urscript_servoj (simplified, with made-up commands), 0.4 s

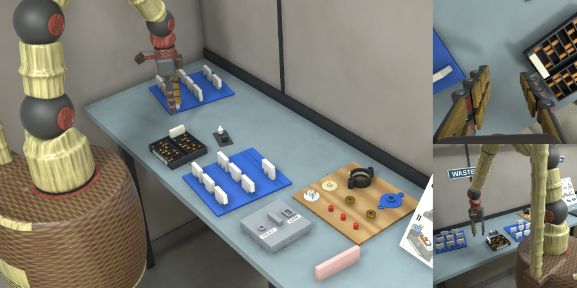R joints -13 12 32 104 1 31 58, 514 113 100, 2 1 -100, -73 -68 -2, 44. Torso joints 247. Base. Camera -620 -1279 1171, 56 60 -57, 68 -73 -9
servoj([-0.2212, 0.2156, 0.5524, 1.8149, 0.0210, 0.5350, 1.0198])
rq_move(170)
set_torso([0.247])
set_base([0.000, 0.000, 0.0000])

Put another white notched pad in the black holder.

servoj([-0.3158, 0.3534, 0.4964, 1.6388, -0.0076, 0.6318, 1.7571])
set_base([0.000, 0.000, 0.0001])
